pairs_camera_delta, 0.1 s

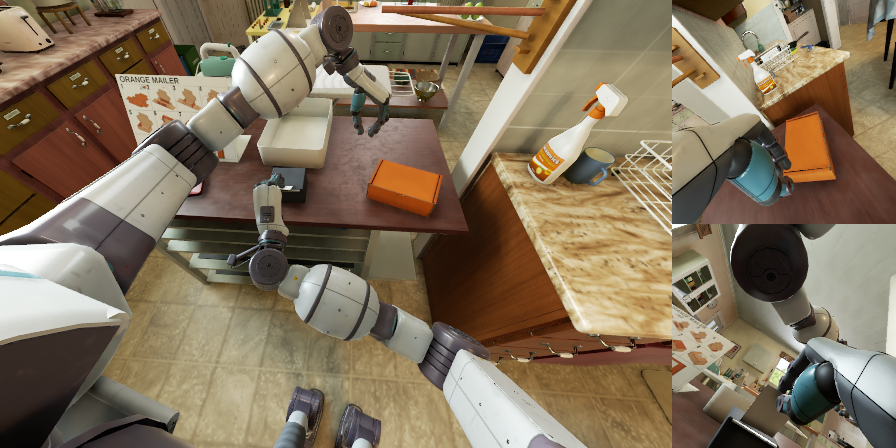R -173 -100 648, 0 -46 89, -2 -89 -46, 0, tips 22 51 152, 30 66 154, 6 67 154. L 93 -290 687, -4 60 80, -100 -5 -2, 12, tips 21 -42 153, 29 -74 154, 6 -75 154. Base. Head 18 55. Camera 625, 0 -57 -82

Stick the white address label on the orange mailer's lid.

R: position x=+0 y=+6 z=-31 rotation rx=+0.1 ry=+0.1 rz=+0.1 thumb thumb_x=+2 thumb_y=+11 thumb_z=-4 index index_x=-1 index_y=-12 index_z=-5 middle middle_x=+0 middle_y=-6 middle_z=-3 | L: position x=+0 y=+0 z=+0 grip=+1 thumb thumb_x=+0 thumb_y=+1 thumb_z=+0 index index_x=+0 index_y=+0 index_z=+0 middle middle_x=+0 middle_y=+0 middle_z=+0 | base forward=+0 left=+0 turn_left=+0.0
